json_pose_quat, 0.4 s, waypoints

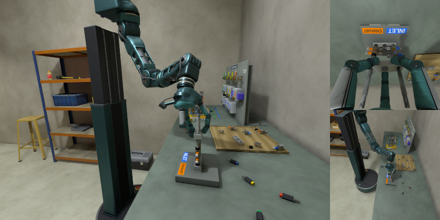R 526 -304 152, 26 4 -97, 37 92 14, 34, tips 0 -24 151, 21 12 152, -23 14 153. Base. Camera 627 -833 342, -37 91 -20, 93 37 -3
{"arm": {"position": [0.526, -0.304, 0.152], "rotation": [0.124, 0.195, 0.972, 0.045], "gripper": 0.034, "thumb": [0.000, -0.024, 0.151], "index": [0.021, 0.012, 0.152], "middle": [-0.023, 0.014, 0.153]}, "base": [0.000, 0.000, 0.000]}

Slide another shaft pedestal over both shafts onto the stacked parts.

{"arm": {"position": [0.526, -0.303, 0.123], "rotation": [0.139, 0.193, 0.970, 0.048], "gripper": 0.019, "thumb": [0.000, -0.023, 0.151], "index": [0.019, 0.011, 0.151], "middle": [-0.018, 0.011, 0.151]}}
